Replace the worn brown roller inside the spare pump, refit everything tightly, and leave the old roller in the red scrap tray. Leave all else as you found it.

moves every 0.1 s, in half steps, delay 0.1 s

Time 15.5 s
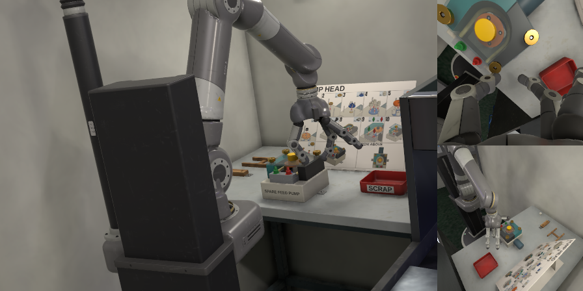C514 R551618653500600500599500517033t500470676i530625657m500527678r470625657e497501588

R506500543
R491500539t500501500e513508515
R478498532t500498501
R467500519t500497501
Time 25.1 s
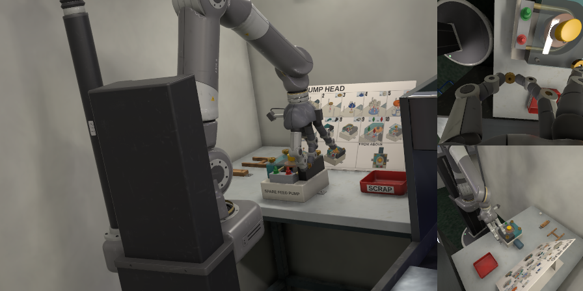C514 R541621637500600500570500571018t500478675i530622660m500519678r470622660e488496577

R499572477500540500500e531510516
R499570485500512500500e537512517
R500560492500502500500
R499550498
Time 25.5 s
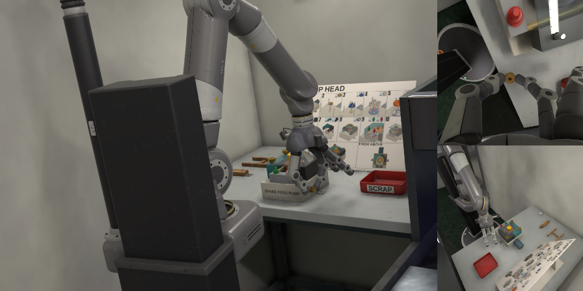C514 R541637632500600499586501551018t500478675i530622660m500519678r470622660e496499581

R500538498
R500526500
R500514500
hold
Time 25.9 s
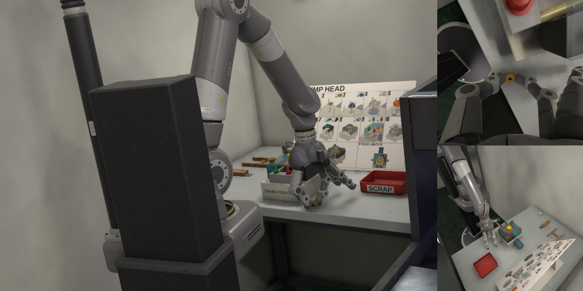C514 R541645632500600500586501550018t500478675i530622660m500519678r470622660e500501584

Ri500502498r500502498
hold
Rt500509497
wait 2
Rt500504499i500502499m500491497r500502499
Rt500501500i500501500m500499500r500501500
Rt500498500m500501500
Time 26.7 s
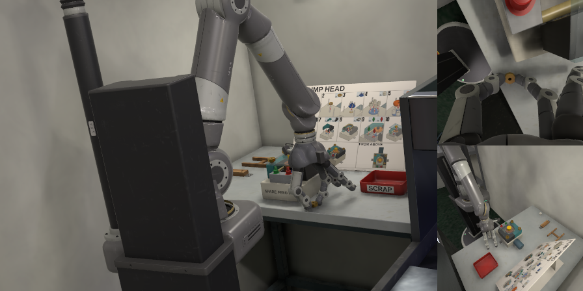C514 R541645632500600500586500550018t500478675i530621660m500519678r470621660e500501584

Rt500497500m500503500
Rt500496500m500504500
Rt500494500i500501500m500506500r500501500
Rt500493500i500502498m500507500r500502498
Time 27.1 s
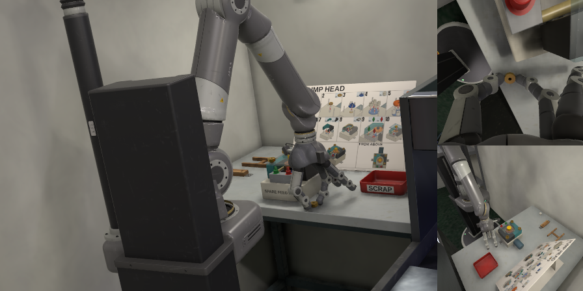C514 R541645632500600500586500550024t500475675i530621660m500522677r470621660e500501584

Rt500493501i500503497m500507501r500503497
Rt500494501m500506501
Rt500495501m500505501
Rt500499500m500499500
Rt500505499i500497503m500491498r500497503
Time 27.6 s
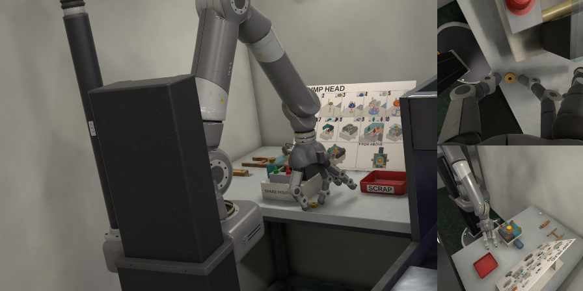C514 R541645632500600500586500550035t500469675i530624657m500528678r470624657e500501584

R500490500500504500500t500511497i500493506m500484495r500493506
R500466500500512500500t500514496m500481493
R501440504500538500500t500498501i500503497m500506502r500503497
R502426511500574500500i500506495r500506495
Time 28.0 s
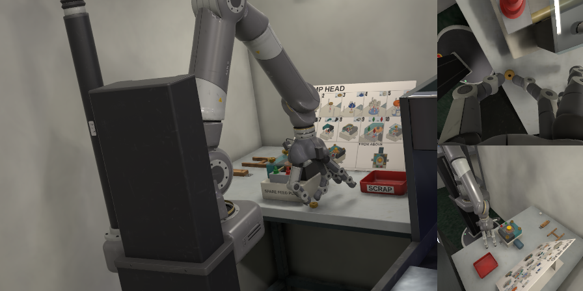C514 R541638632500600500593500537010t500479673i530619662m500512673r470619662e495498581

R506424520500596500500
R510428529500600500500
R513436540498598500500
R517446551498596500500
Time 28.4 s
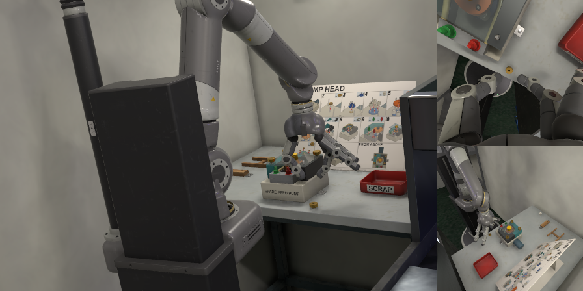C514 R543622639500600500593500464031t500471676i530625657m500526678r470625657e489497579

R517456558500594500500
R518466562500592500500m500501500
R520476564500592500500
R523484569500592500500
